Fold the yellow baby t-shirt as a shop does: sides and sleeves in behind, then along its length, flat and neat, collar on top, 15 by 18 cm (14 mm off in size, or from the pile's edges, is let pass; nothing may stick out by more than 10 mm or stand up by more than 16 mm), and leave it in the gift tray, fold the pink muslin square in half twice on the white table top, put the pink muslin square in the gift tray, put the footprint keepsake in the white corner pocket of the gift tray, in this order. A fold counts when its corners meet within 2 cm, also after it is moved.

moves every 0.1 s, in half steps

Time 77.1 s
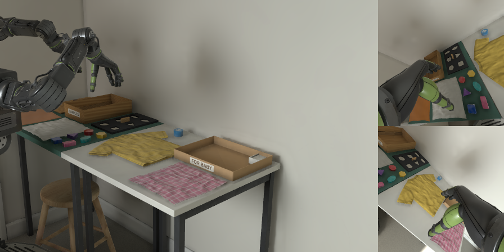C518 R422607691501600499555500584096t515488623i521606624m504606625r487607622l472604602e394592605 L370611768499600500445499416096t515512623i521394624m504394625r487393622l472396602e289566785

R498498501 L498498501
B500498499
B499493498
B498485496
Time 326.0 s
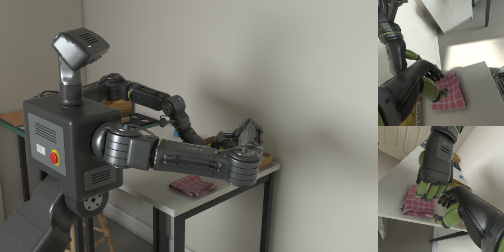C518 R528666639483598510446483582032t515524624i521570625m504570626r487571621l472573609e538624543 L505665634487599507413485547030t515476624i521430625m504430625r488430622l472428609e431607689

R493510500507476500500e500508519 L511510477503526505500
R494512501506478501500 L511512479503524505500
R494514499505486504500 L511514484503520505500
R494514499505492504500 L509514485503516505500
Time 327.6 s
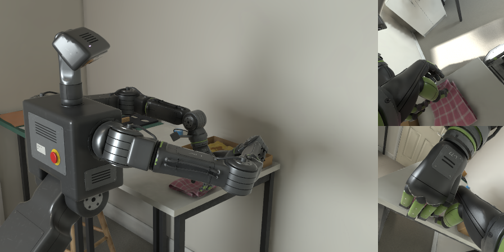C518 R526676639475596516432471568032t515524624i521570625m504570626r487571621l472573609e537631546 L512676625477595521432469567030t515476624i521430625m504430625r488430622l472428609e445616674

hold
hold
R497500499 L498500501
R497502499 L498502501
R497506499 L497506499
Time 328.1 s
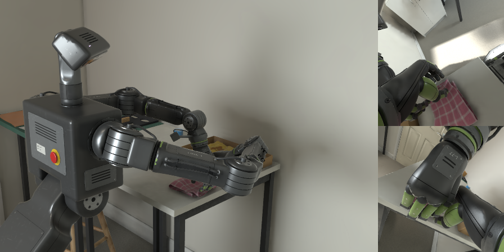C518 R526677639475596516432471568032t515524624i521570625m504570626r487571621l472573609e537632546 L512676626478595521432469567030t515476624i521430625m504430625r488430622l472428609e445617674

R498508501 L497510499
R498510501 L497512499
R497512499 L497512499e501518497
R497514499 L497514499e499522498
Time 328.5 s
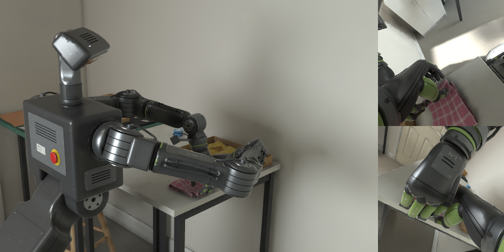C518 R526679639475595516432471568032t515524624i521570625m504570626r487571621l472573609e536633546 L512679625478595521432469567030t515476624i521430625m504430625r488430622l472428609e445619674

R497514499500498500500 L497514499e499522498
R497512499 L498510501e499516498
R497508499 L497510499e499510498
R498504501 L497506499e501506497
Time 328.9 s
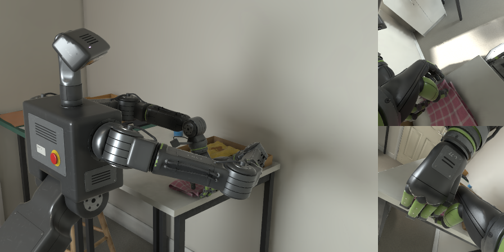C518 R526682639474595515432471567032t515524624i521570625m504570626r487571621l472573609e536635547 L512682625478595521432469567030t515476624i521430625m504430625r488430622l472428609e445622674

R498504501 L497504499
R497502499
hold
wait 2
R498496501t500504500i500495500m500494500r500495500l500495500 Lt500496500i500505500m500505500r500505500l500505500
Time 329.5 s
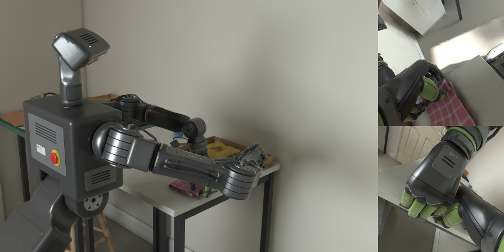C518 R525683639475595515432471567032t515524624i521570625m504570626r487571621l472573609e536635547 L512683625478595521432469567030t515476624i521430625m504430625r488430622l472428609e445623674

R497496502 L497496502
R497494502t500504500i500495500m500494500r500495500l500495500 Li500505500m500505500r500506500l500505500
R496494500t500504500i500495500m500494500r500495500l500495500 L496496500t500497500i500505500m500505500r500506500l500506500
R496494500i500495500m500494500r500496500l500495500 L496496500t500497500i500505500m500505500r500506500l500506500
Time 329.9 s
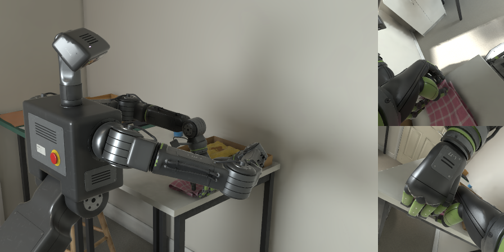C518 R525682639474595515432471567020t515528624i521564625m504563626r487564621l472566609e536635547 L512683626478595521432469567020t515472624i521436625m504436625r488437622l472435610e444623674

Rt500504500i500495500m500494499r500495500l501495500 Lt500497500i500505500m500505500r500506500l500506500
R497496502t500504500i500495500m500494499r500495500l501495500 L498494501t500496500i500505500m500505500r500506500l500506500
R497496502t500504500i500495500m500495500r500495500l500495500 Lt500496500i500505500m500505500r500506500l500506500
R497496502t499504500i500495500m500495500r500495500l500496500 L496496500t500496500i500506500m500505500r500506500l500506500
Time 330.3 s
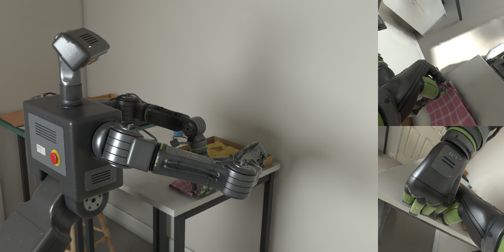C518 R525682639475595515432471567008t516533624i521557626m504555625r487558621l473560609e536635547 L512682626478595521432469567010t515467624i521443626m504443625r488445622l472443610e444622674

R496494500t499504500i500494500m500495500r500495500l500496500 L496496500t500496500i500506500m500505500r500506500l501506500
R496494500t500504500i500494500m500495500r500495500l500495500 Lt500496500i500506499m500505500r500506500l501506500
Rt500504500i500494499m500495500r500495500 L498496501t500496500i500507499m500505500r500505499l501505499
Rt500505500i500494498m500496500r500495500l500495500 Lt500495500m500505500
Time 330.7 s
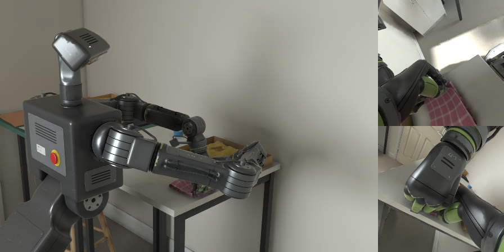C518 R525682639475595515432471567000t515538624i521551626m504549625r487552622l472554609e536634547 L511682626478595521432469567000t515464624i521449625m504449626r488452622l473450610e444622675

Rt500505500m500497500r500495500l500495500 Lt500494500m500505500
Rt500505500 Lt500493500i500504499
Rt500507500 Lt500492500
Rt500507499 Lt500491499
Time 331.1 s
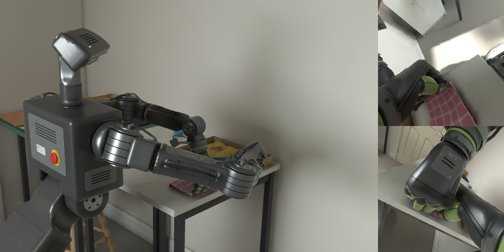C518 R525682640475595515432471567000t515540626i522550625m504547626r487547622l472549609e536634547 L511682626478595521432469567000t515461626i522450626m504453626r488453621l473451609e444622675

Ri499500500 Lt501491497i499505498m500502499
Rt501509496i499496498m501497498 Lt501484495i499508497m501504498
Rt502516493i499491497m501495497 Li499507497
Rt503523490i498487495m501493496
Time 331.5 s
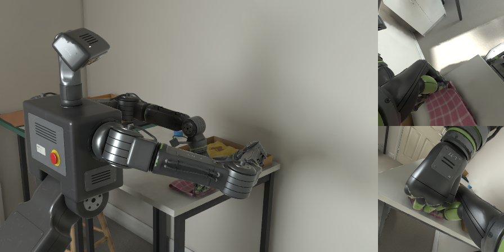C518 R525682640474595515432471567000t515543625i522551626m504548626r487547622l472549609e536634547 L511682626478595521432469567000t514459626i522452625m504453626r488453621l473451609e444622675

Lm500503498
hold
hold
hold
Ri501486494
